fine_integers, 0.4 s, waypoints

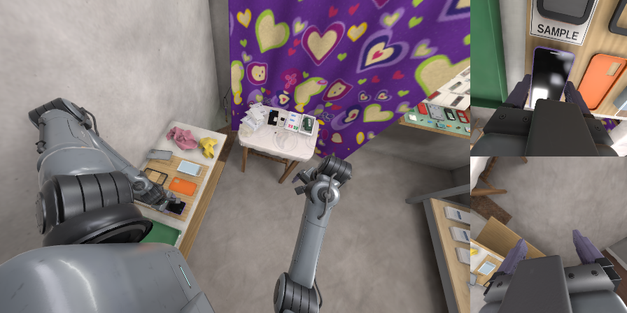R 535 19 286, 0 0 -100, 0 -100 0, 94. L 28 402 49, 0 0 -100, 83 56 0, 70. Base. Camera 200 51 911, 29 37 -88, 79 -61 0
53515,1901,28560,31416,4,1,9400,2825,40158,4886,14792,27685,-14,6971,0,0,0

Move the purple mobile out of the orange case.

53515,1903,28556,31416,2,0,9400,2897,40144,3890,14791,27685,-16,6700,7,-3,-4
